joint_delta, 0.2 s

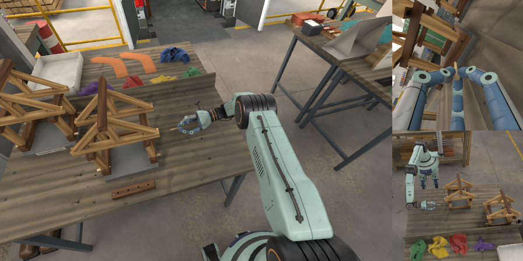R joints 13 76 59 75 91 37, 580 100 846, 0 98 -17, 0 -17 -98, 6, tips 0 -13 146, 8 4 146, -9 6 146. Torso joints 283. Base. Head -17 53. Camera 43 188 1526, 58 -18 -80, -30 -96 0

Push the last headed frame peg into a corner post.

R469524458526479521494t500514492i483490489m516487488 B500500500 E500500
